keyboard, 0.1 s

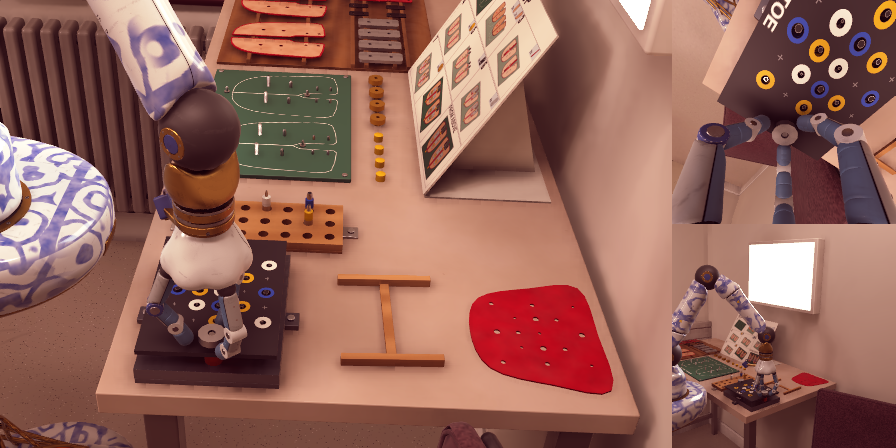R -107 639 683, 0 100 0, 99 0 11, 36, tips 0 -26 146, 22 13 146, -22 13 146. Base. Camera 702, 3 58 81, 100 -4 0

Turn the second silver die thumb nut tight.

> q12
